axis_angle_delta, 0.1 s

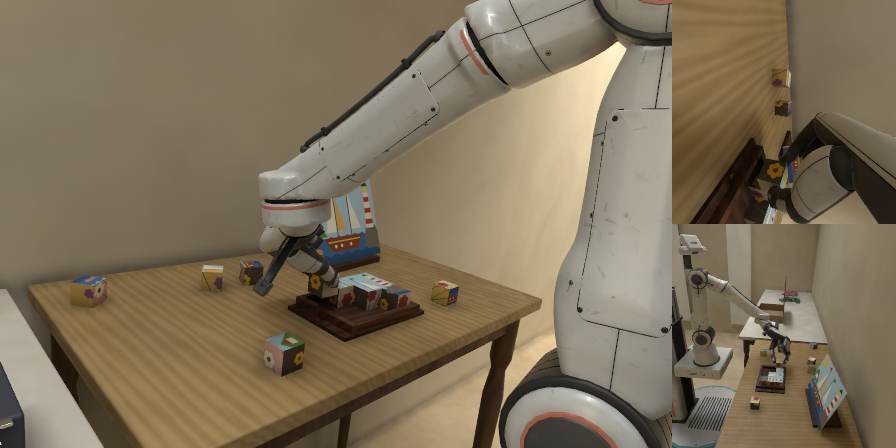R 551 -141 76, 0 -78 -62, 100 0 0, 18, tips 21 40 176, 21 95 178, 9 64 89, -15 61 79, -31 59 72. Base. Camera -23 416 349, 69 -70 -21, -69 -71 11

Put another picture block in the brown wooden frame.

position: 0.0 -0.5 -0.8; rotation: 0.31 -0.76 0.57 0.1; gripper: 0.4; thumb: 0.1 2.0 -0.6; index: 0.3 -2.0 -0.6; middle: 0.0 0.0 0.1; ring: 0.0 0.0 0.0; little: 0.1 0.0 0.0
